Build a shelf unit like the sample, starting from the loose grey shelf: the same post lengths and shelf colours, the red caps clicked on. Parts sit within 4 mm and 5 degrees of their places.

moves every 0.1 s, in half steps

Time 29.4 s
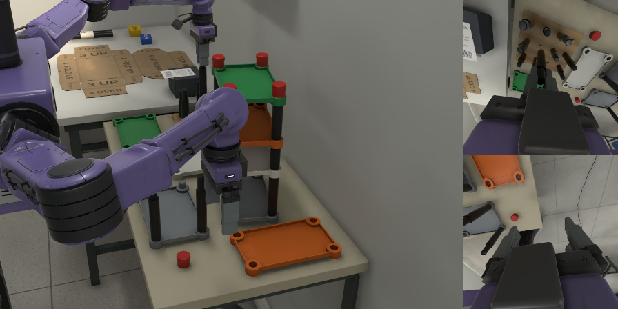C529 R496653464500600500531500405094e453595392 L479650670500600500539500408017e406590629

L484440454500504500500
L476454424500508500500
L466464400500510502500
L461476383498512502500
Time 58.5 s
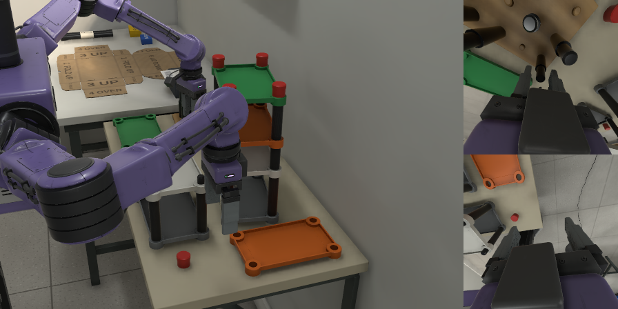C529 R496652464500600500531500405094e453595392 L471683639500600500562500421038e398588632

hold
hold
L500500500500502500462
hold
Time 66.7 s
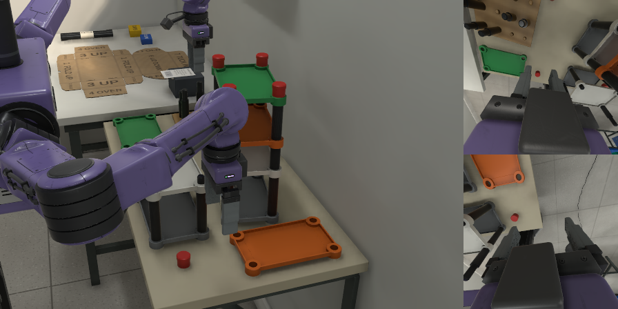C529 R496653464500600500531500405094e453595392 L476636621499600499535500407038e393573626

L523554628502496498500e523548521
L521560624
L521570618502496500500
L520580610
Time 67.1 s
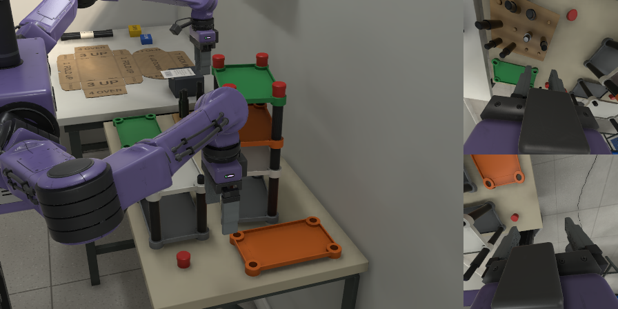C529 R496652464500600500531500405094e453595392 L480646642500600499537499407038e398581629

L517590593
L513594574502498498500
L508582546
L505564525
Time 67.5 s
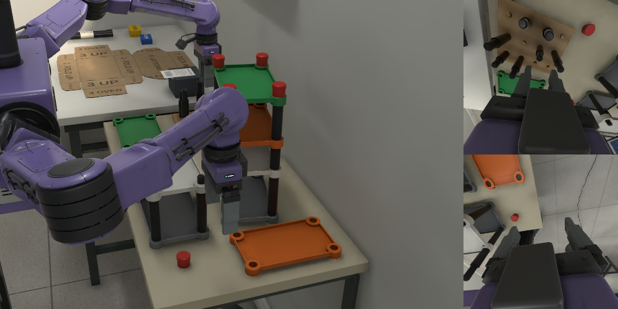C529 R496652464500600500531500405094e453595392 L482663656499600499539499408038e405589630

L502538509e505522505
hold
hold
hold
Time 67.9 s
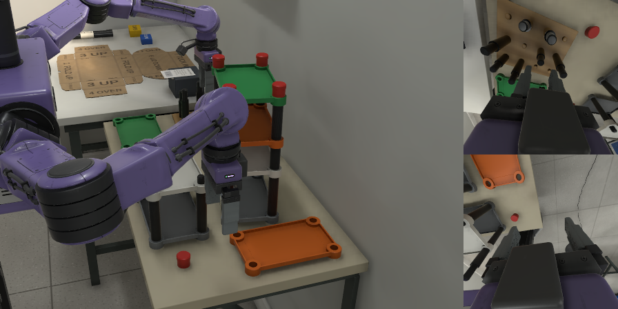C529 R496652464500600500531500405094e453595392 L482666657500600500539500408038e405592630

hold
L500516500
L500534500
L500556502
L500566502
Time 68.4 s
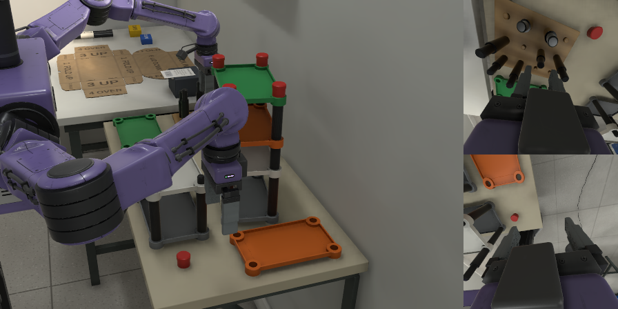C529 R496653464500600500531500405094e453595392 L482671657500600500539500408038e406594630

L500566500
L500558500
L500546500
L498536500
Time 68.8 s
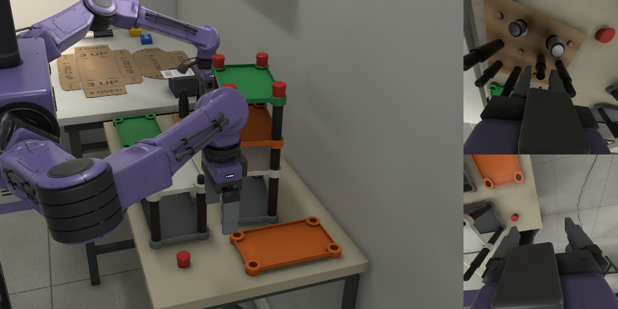C529 R496653464500600500531500405094e453595392 L483681657500600500539500408038e409598630

L500522500
hold
hold
L500500500500500500462
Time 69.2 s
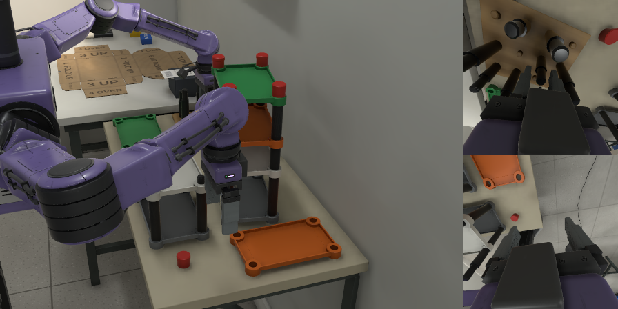C529 R496653464500600500531500405094e453595392 L482685657500600500539500408038e409599630

hold
hold
hold
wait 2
L500474500
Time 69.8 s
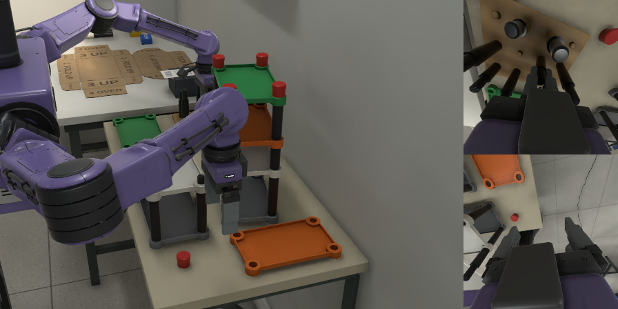C529 R496653464500600500531500405094e453595392 L482684657500600500539500408017e409599630

L500446500e485480503
L500410498e477468504
L498388498
L496382497
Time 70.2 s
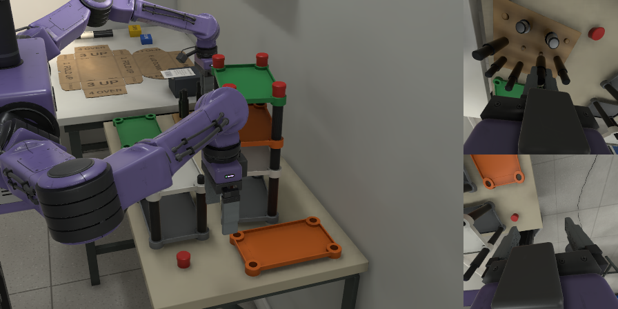C529 R496653464500600500531500405094e453595392 L482669657500600500539500408017e406594630

L496388491500498500500
L487402473500496500500
L479412451500492500500
L465422424500488502500
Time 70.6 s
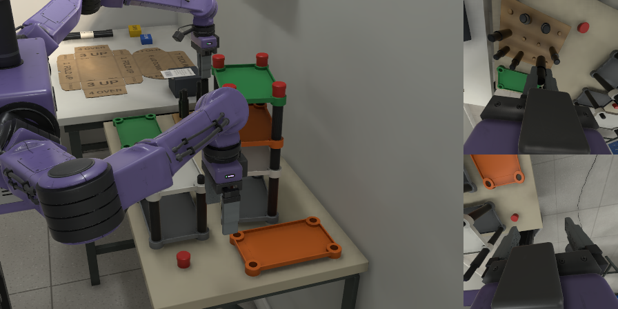C529 R496653464500600500531500405094e453595392 L481654653501600500541500409017e401585630

L457430402500484502500e439454501
L454438386500482502500e439458499
L456448378498480502500e446462496
L461456373498480502500e458460488
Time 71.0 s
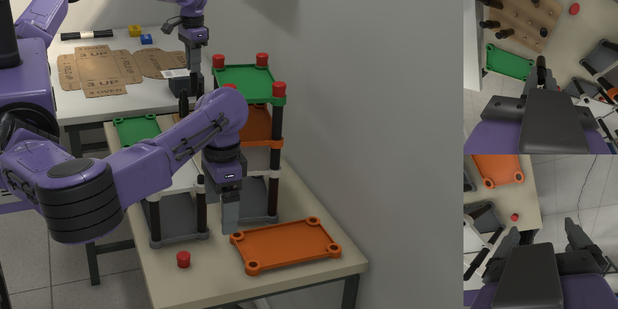C529 R496652464500600500531500405094e453595392 L473641633501600501551500414017e390578630

L463462371498480502500e469458482
L468466368498480502500e480456476
L471470364498478502500e489454471
L477474361498478502500e501450464
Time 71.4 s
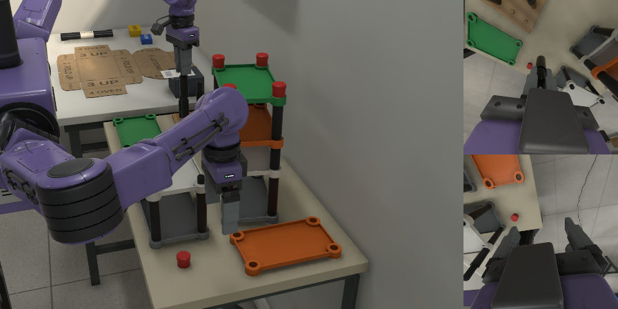C529 R496652464500600500531500405094e453595392 L467635610500600500561500421017e386570626

L484476361498478502500e510448457
L489478362498478500500e522448449
L496480361498478500500e529448442
L500484360498476500500e537448434
